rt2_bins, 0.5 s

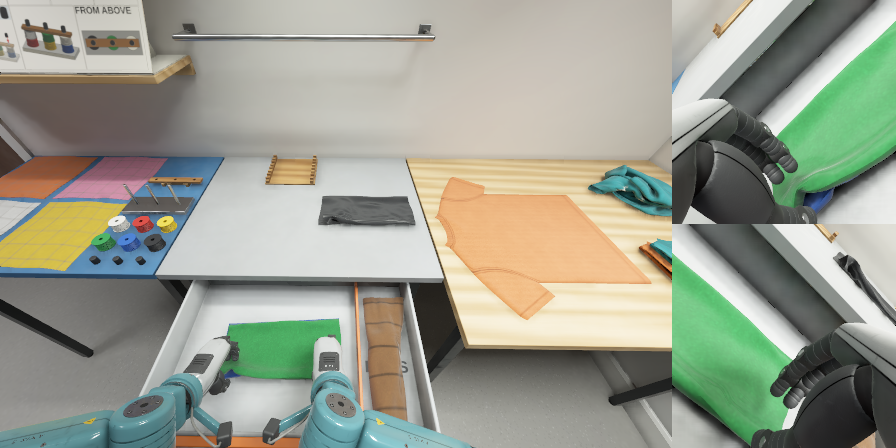R 351 21 700, 10 0 -99, 99 0 10, 32, tips 15 23 124, 21 70 125, 4 70 125. L 348 222 698, 11 0 -99, -99 1 -10, 33, tips 15 -23 124, 21 -70 125, 4 -71 125. Base. Head 0 45. Camera 179 0 1292, 71 0 -71, 0 -100 0

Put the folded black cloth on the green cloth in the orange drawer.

0 151 118 164 129 120 127 169 128 128 128 128 128 128 128 128 128 154 118 164 128 121 128 169 128 128 128 128 128 128 128 128 128 128 128 128 128 128
